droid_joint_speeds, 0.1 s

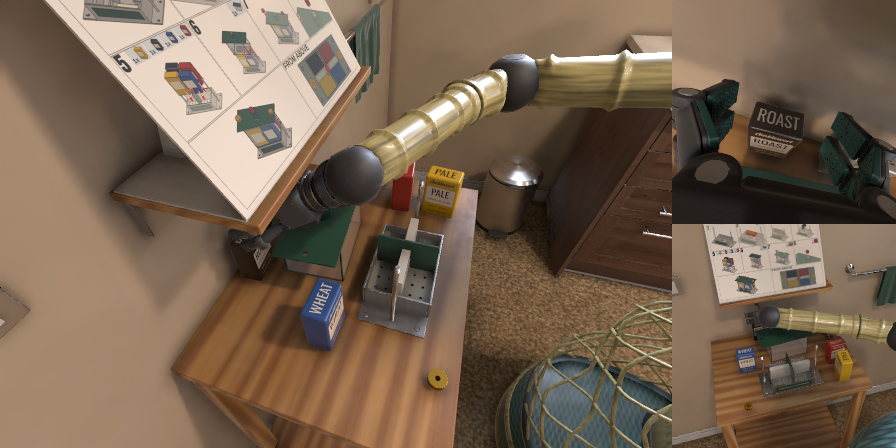R joints 80 6 96 84 26 69 71, 916 268 154, 82 21 -54, 25 -97 0, 98. Torso joints 637. Camera 541 567 581, 38 -59 -71, -87 -49 -7

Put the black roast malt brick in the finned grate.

[-0.04, -0.05, -0.04, -0.17, -0.04, -0.13, -0.01, 0.12, 0.000]
